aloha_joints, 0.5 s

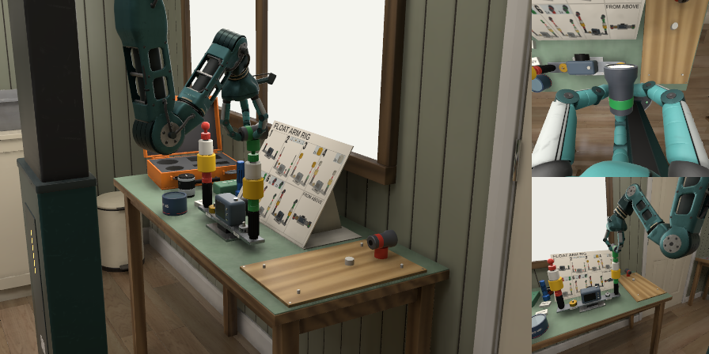R joints -14 -1 139 26 -98 145, 371 115 307, 16 0 -99, -50 -86 -8, 33, tips 0 -24 151, 23 13 150, -20 12 150. Torso joints 812. Base. Camera -346 -1297 635, 46 85 -27, 88 -48 0
[-0.245, -0.021, 2.431, 0.448, -1.718, 2.526, 0.22, 0.000, -0.024, 0.151, 0.023, 0.013, 0.150, -0.020, 0.012, 0.150, 0.812, 0.000, 0.000, 0.000]

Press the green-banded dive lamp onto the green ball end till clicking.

[-0.243, -0.028, 2.382, 0.446, -1.689, 2.509, 0.12, 0.001, 0.012, 0.128, -0.019, -0.011, 0.117, 0.020, -0.011, 0.117, 0.810, 0.000, 0.000, 0.000]
